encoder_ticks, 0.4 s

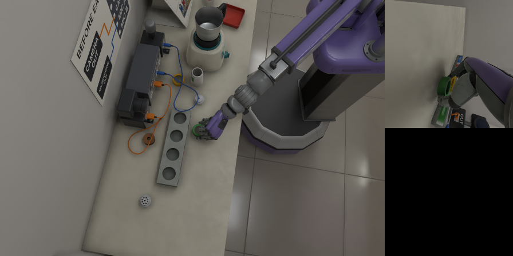R joints -41 71 47 -19 -14 -39, 586 410 22, 73 -13 -67, 18 98 0, 25, tips 15 12 123, 15 73 123, 7 32 71, -8 28 65, -17 31 57. Torso joints 700. Base. Camera 639 785 1169, -2 -32 -95, -100 1 2
1587,2855,47,1827,1888,1600,25,15,12,123,15,73,123,7,32,71,-8,28,65,-17,31,57,700,0,0,2048

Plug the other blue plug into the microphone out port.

1592,2838,15,1819,1905,1606,11,16,26,120,17,57,121,7,32,71,-8,28,64,-16,30,58,700,0,0,2048
